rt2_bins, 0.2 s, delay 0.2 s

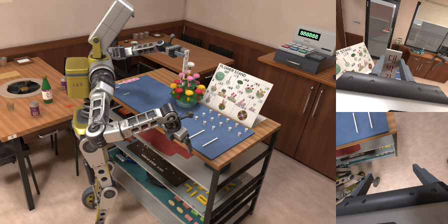R 364 -487 218, 37 21 -91, 49 -87 0, 110. L 574 206 375, 56 -83 1, -83 -56 1, 39. Base. Camera 9 -1493 1000, 24 83 -51, 97 -23 7

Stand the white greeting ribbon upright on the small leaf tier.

0 128 128 128 128 128 128 0 128 128 125 128 128 128 188 128 128 128
